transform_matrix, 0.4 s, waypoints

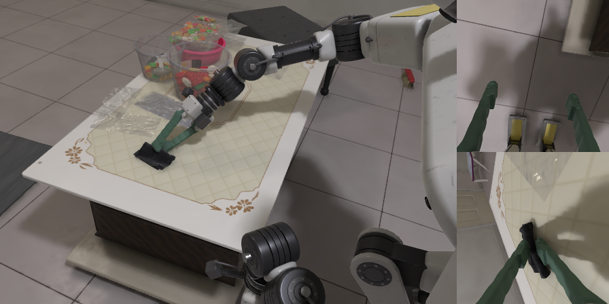R 818 -248 423, 50 62 -61, -26 -56 -79, 11. L 429 67 331, 0 0 -100, 0 -100 0, 124. Camera 380 464 1097, 25 -73 -64, -93 -37 7
right matrix: 0.829 -0.260 0.495 0.818 -0.547 -0.559 0.623 -0.248 0.115 -0.788 -0.605 0.423; gripper: 0.011
left matrix: 1.000 -0.002 -0.001 0.429 -0.002 -1.000 0.000 0.067 -0.001 0.000 -1.000 0.331; gripper: 0.124

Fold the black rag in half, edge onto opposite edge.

right matrix: 0.829 -0.261 0.495 0.816 -0.548 -0.560 0.622 -0.252 0.115 -0.786 -0.607 0.422; gripper: 0.015
left matrix: 1.000 -0.002 -0.001 0.428 -0.002 -1.000 0.000 0.067 -0.001 0.000 -1.000 0.330
